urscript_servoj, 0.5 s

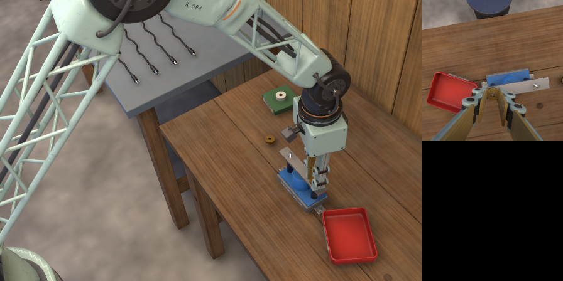R joints 8 40 104 0 36 10, 791 -102 120, 0 0 -100, 30 95 0, 25. Torso joints 161. Camera 313 -652 1140, 24 60 -76, 86 -50 -12
servoj([0.1330, 0.6950, 1.8082, -0.0025, 0.6349, 0.1786])
rq_move(219)
set_torso([0.161])

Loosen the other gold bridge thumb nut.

servoj([0.1357, 0.6947, 1.8089, 0.0027, 0.6346, -0.6570])
rq_move(233)
